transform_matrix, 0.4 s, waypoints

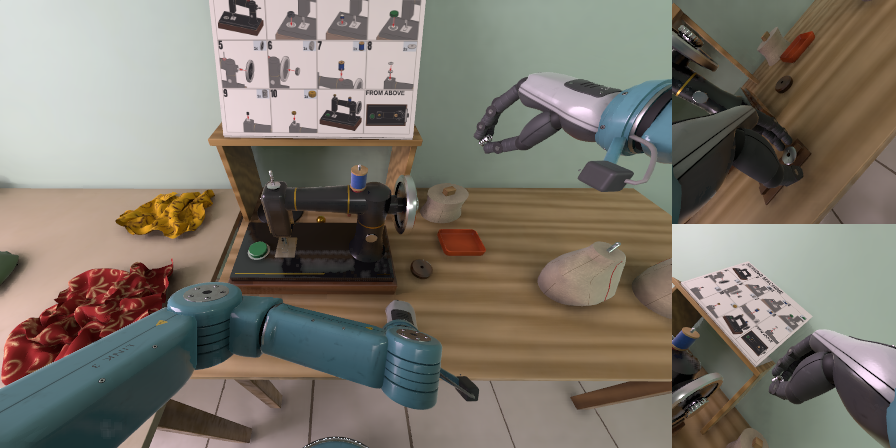R 534 -233 368, 55 18 -81, 77 26 58, 7, tips 15 34 125, 23 57 126, 7 56 126. L 364 -122 19, -1 0 -100, -98 18 1, 36, tips 15 -22 125, 24 -72 126, 7 -73 125. Base. Head 0 46. Camera 184 0 540, 70 0 -72, 0 -100 0
right matrix: -0.317 0.771 0.552 0.534 0.948 0.258 0.183 -0.233 -0.001 0.582 -0.813 0.368; gripper: 0.007; thumb: 0.015 0.034 0.125; index: 0.023 0.057 0.126; middle: 0.007 0.056 0.126
left matrix: -0.177 -0.984 -0.006 0.364 -0.984 0.177 0.003 -0.122 -0.002 0.006 -1.000 0.019; gripper: 0.036; thumb: 0.015 -0.022 0.125; index: 0.024 -0.072 0.126; middle: 0.007 -0.073 0.125
base: 0.000 0.000 0.000
head: 0.001 0.799

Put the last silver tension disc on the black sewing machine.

right matrix: -0.317 0.771 0.552 0.534 0.948 0.258 0.183 -0.233 -0.001 0.581 -0.814 0.368; gripper: 0.005; thumb: 0.015 0.035 0.125; index: 0.023 0.056 0.126; middle: 0.007 0.055 0.125
left matrix: -0.177 -0.984 -0.005 0.364 -0.984 0.177 0.003 -0.122 -0.002 0.006 -1.000 0.019; gripper: 0.021; thumb: 0.015 -0.030 0.125; index: 0.024 -0.064 0.126; middle: 0.007 -0.065 0.125
